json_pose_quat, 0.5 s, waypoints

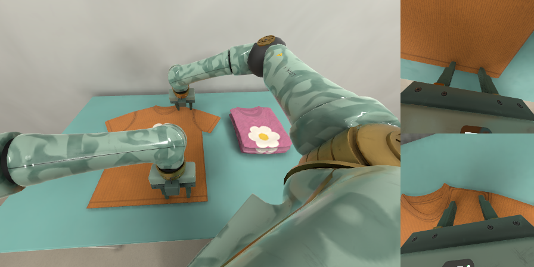R 667 -355 23, 26 -22 -94, -62 -78 1, 52. L 342 -86 25, -13 11 -98, -62 -79 -1, 53. Base. Head -41 49. Camera 199 -52 450, 50 -44 -75, -66 -75 0
{"right": {"position": [0.667, -0.355, 0.023], "rotation": [0.061, 0.930, -0.325, 0.163], "gripper": 0.052}, "left": {"position": [0.342, -0.086, 0.025], "rotation": [0.033, -0.942, 0.324, 0.080], "gripper": 0.053}, "base": [0.000, 0.000, 0.000], "head": [-0.719, 0.849]}

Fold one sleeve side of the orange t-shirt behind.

{"right": {"position": [0.666, -0.354, 0.009], "rotation": [0.061, 0.933, -0.319, 0.158]}, "left": {"position": [0.342, -0.086, 0.011], "rotation": [0.032, -0.943, 0.321, 0.079], "gripper": 0.050}, "base": [0.000, -0.001, 0.001], "head": [-0.716, 0.848]}
